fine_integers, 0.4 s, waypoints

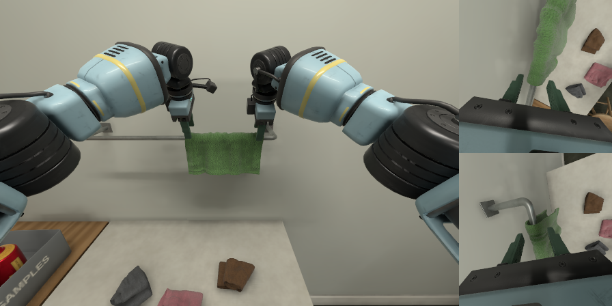R 653 -95 1311, 46 0 -89, -89 0 -46, 48. L 652 129 1317, 43 -1 -90, -90 -1 -43, 48. Base. Head 0 24. Camera 109 0 1473, 91 0 -41, 0 -100 0
65329,-9515,131068,-19485,19544,-4805,4829,65247,12910,131708,-19856,19762,-4578,4824,0,0,0,-16,4192

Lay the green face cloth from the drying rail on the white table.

67394,-9609,127419,-19444,19521,-4706,4829,67120,12873,127945,-19851,19757,-4585,4824,2,2,0,-16,4200
